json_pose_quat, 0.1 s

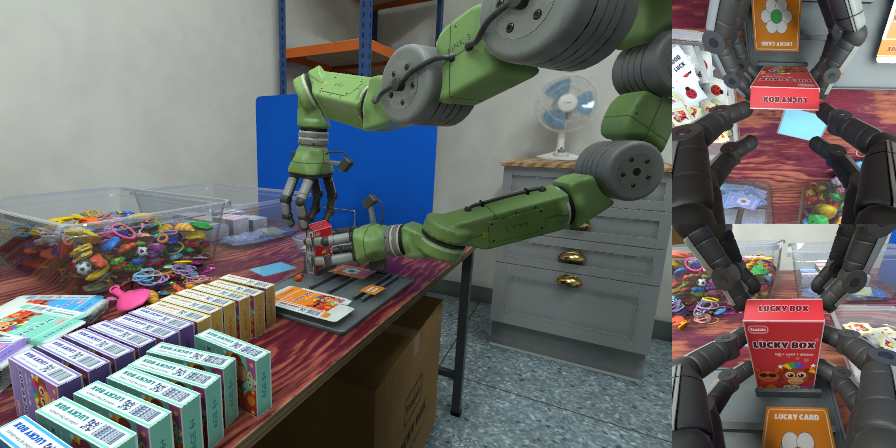R 547 -46 57, 98 4 -20, 4 -100 0, 58, tips 18 -37 147, 18 38 146, -18 37 147, -18 -37 146. L 581 -47 109, 8 0 -100, 1 100 0, 57, tips 18 36 147, 18 -36 146, -18 -34 147, -18 34 146. Base. Camera 98 622 269, 52 -83 -20, -85 -53 1
{"right": {"position": [0.547, -0.046, 0.057], "rotation": [0.015, -0.775, -0.015, -0.631], "gripper": 0.058, "thumb": [0.018, -0.037, 0.147], "index": [0.018, 0.038, 0.146], "middle": [-0.018, 0.037, 0.147], "ring": [-0.018, -0.037, 0.146]}, "left": {"position": [0.581, -0.047, 0.109], "rotation": [0.038, 0.004, 0.999, 0.000], "gripper": 0.057, "thumb": [0.018, 0.036, 0.147], "index": [0.018, -0.036, 0.146], "middle": [-0.018, -0.034, 0.147], "ring": [-0.018, 0.034, 0.146]}, "base": [0.000, 0.000, 0.000]}

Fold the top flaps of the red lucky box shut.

{"right": {"gripper": 0.044, "thumb": [0.018, -0.035, 0.147], "index": [0.018, 0.035, 0.146], "middle": [-0.018, 0.035, 0.147], "ring": [-0.018, -0.035, 0.146]}, "left": {"rotation": [0.037, 0.004, 0.999, 0.001], "gripper": 0.042, "thumb": [0.018, 0.034, 0.146], "index": [0.018, -0.034, 0.146], "middle": [-0.018, -0.033, 0.147], "ring": [-0.018, 0.033, 0.146]}}
